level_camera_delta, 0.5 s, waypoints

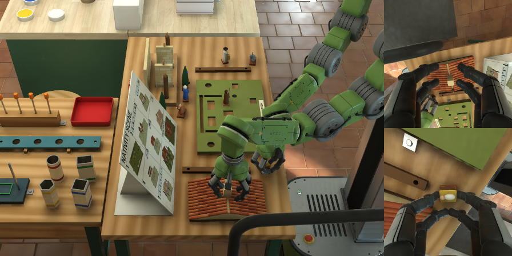R 269 1351 1135, 0 100 0, 90 0 44, 27, tips 19 -21 146, 18 22 146, -18 7 141, -18 -6 141. L 116 1187 906, 0 100 0, -98 0 21, 35, tips 18 26 146, 18 -25 146, -18 -25 146, -18 25 146. Base. Camera 1383, 0 71 70, 100 -1 0

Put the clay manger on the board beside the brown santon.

R476460553500512500485t500514495i500479493m500496498r500503499 L500500500500500500501t500500500i500499500m500499500r500501500 B500500500
